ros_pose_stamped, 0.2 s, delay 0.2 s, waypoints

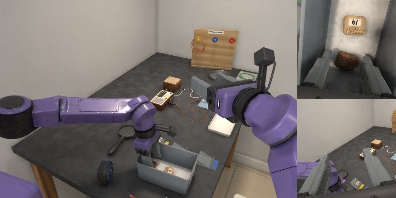R 486 -325 402, 76 64 -13, 64 -77 -3, 56. L 544 -175 43, 5 -18 -98, -99 9 -7, 51. Camera -11 -361 655, 80 29 -53, 34 -94 0
right_pose: {position: {x: 0.4864, y: -0.3249, z: 0.4019}, orientation: {x: -0.711, y: -0.249, z: -0.615, w: 0.234}}
right_gripper: {position: 0.0560}
left_pose: {position: {x: 0.5438, y: -0.1753, z: 0.0430}, orientation: {x: 0.670, y: -0.736, z: 0.083, w: 0.042}}
left_gripper: {position: 0.0509}

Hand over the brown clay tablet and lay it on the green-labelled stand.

right_pose: {position: {x: 0.4862, y: -0.3250, z: 0.4019}, orientation: {x: -0.711, y: -0.248, z: -0.616, w: 0.233}}
left_pose: {position: {x: 0.5434, y: -0.1750, z: 0.0262}, orientation: {x: 0.670, y: -0.736, z: 0.084, w: 0.042}}
